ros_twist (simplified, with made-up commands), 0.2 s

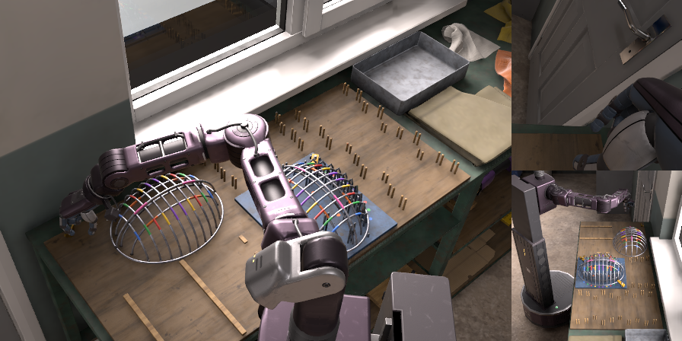R 531 -360 158, -1 1 -100, 99 15 0, 16, tips 12 19 105, 13 59 105, 5 37 62, -8 34 56, -18 33 50. Base. Camera 106 455 1269, 5 -68 -73, -99 -10 3

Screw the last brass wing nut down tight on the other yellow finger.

twist: {linear: {x: 0.166, y: -0.199, z: -0.007}, angular: {x: 0.01, y: 0.01, z: -0.95}}
gripper: {position: 0.016}
thumb: {thumb_x: 0.000, thumb_y: 0.000, thumb_z: 0.000}
index: {index_x: 0.000, index_y: 0.000, index_z: 0.000}
middle: {middle_x: 0.000, middle_y: 0.000, middle_z: 0.000}
ring: {ring_x: 0.000, ring_y: 0.000, ring_z: 0.000}
little: {little_x: 0.000, little_y: 0.000, little_z: 0.000}
cmd_vel: {linear: {x: 0.000, y: 0.000}, angular: {z: 0.00}}
